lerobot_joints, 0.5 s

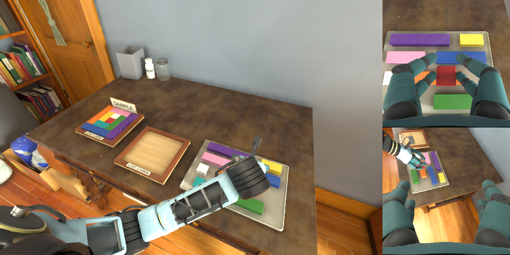R joints 59 60 -24 87 -70 89 -142, 535 -284 344, 32 73 -60, 94 -30 14, 112, tips 19 -66 131, 19 66 131, -19 66 131, -19 -66 131. L joints 22 4 -44 112 -13 -93 133, 515 26 100, 69 0 -72, 1 -100 0, 28, tips 19 23 131, 19 -22 131, -19 -24 132, -19 24 132. Torso joints 655. Base. Camera 128 35 582, 66 33 -67, 44 -90 0
{"right_j1.pos": 58.8, "right_j2.pos": 60.4, "right_j3.pos": -24.4, "right_j4.pos": 87.4, "right_j5.pos": -69.9, "right_j6.pos": 88.5, "right_j7.pos": -141.8, "right_grip.pos": 100, "right_thumb_x.pos": 18.6, "right_thumb_y.pos": -65.9, "right_thumb_z.pos": 131.2, "right_index_x.pos": 18.6, "right_index_y.pos": 65.7, "right_index_z.pos": 131.2, "right_middle_x.pos": -18.6, "right_middle_y.pos": 65.7, "right_middle_z.pos": 131.2, "right_ring_x.pos": -18.6, "right_ring_y.pos": -65.7, "right_ring_z.pos": 131.2, "left_j1.pos": 21.9, "left_j2.pos": 4.0, "left_j3.pos": -44.2, "left_j4.pos": 111.5, "left_j5.pos": -12.5, "left_j6.pos": -92.9, "left_j7.pos": 132.9, "left_grip.pos": 25, "left_thumb_x.pos": 18.6, "left_thumb_y.pos": 22.6, "left_thumb_z.pos": 131.0, "left_index_x.pos": 18.6, "left_index_y.pos": -22.0, "left_index_z.pos": 131.3, "left_middle_x.pos": -18.6, "left_middle_y.pos": -24.3, "left_middle_z.pos": 131.7, "left_ring_x.pos": -18.6, "left_ring_y.pos": 24.3, "left_ring_z.pos": 131.7, "t1.pos": 655.4, "forward.pos": 0.0, "left.pos": 0.0, "turn_left.pos": 0.0}

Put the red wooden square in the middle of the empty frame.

{"right_j1.pos": 58.7, "right_j2.pos": 60.4, "right_j3.pos": -24.4, "right_j4.pos": 87.3, "right_j5.pos": -69.8, "right_j6.pos": 88.5, "right_j7.pos": -141.9, "right_grip.pos": 100, "right_thumb_x.pos": 18.6, "right_thumb_y.pos": -65.8, "right_thumb_z.pos": 131.2, "right_index_x.pos": 18.6, "right_index_y.pos": 65.7, "right_index_z.pos": 131.2, "right_middle_x.pos": -18.6, "right_middle_y.pos": 65.7, "right_middle_z.pos": 131.2, "right_ring_x.pos": -18.6, "right_ring_y.pos": -65.7, "right_ring_z.pos": 131.2, "left_j1.pos": 11.1, "left_j2.pos": 23.7, "left_j3.pos": -25.4, "left_j4.pos": 126.4, "left_j5.pos": 3.5, "left_j6.pos": -87.7, "left_j7.pos": 124.4, "left_grip.pos": 26, "left_thumb_x.pos": 18.6, "left_thumb_y.pos": 22.9, "left_thumb_z.pos": 131.6, "left_index_x.pos": 18.6, "left_index_y.pos": -22.4, "left_index_z.pos": 131.3, "left_middle_x.pos": -18.6, "left_middle_y.pos": -18.7, "left_middle_z.pos": 129.8, "left_ring_x.pos": -18.6, "left_ring_y.pos": 18.9, "left_ring_z.pos": 130.1, "t1.pos": 655.8, "forward.pos": -0.1, "left.pos": 0.1, "turn_left.pos": 0.0}
